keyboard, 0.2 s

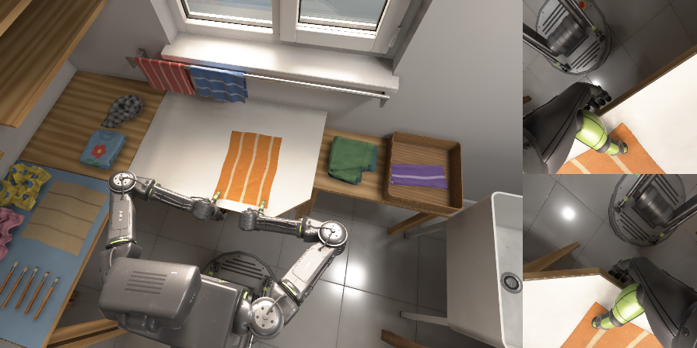R -73 1115 289, 20 61 77, -16 79 -59, 83, tips 15 -3 124, 21 94 125, 4 94 125, -13 95 122, -28 96 107. L -270 1114 336, 20 62 76, 15 -78 60, 82, tips 15 3 124, 21 -94 125, 4 -94 125, -13 -95 121, -27 -93 108. Base. Camera 1887, -6 92 39, 100 7 0

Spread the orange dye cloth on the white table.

R> a2 s6 x15 thumb -1 2 -1 L> a1 r1 s5 x5 thumb 0 -1 -1
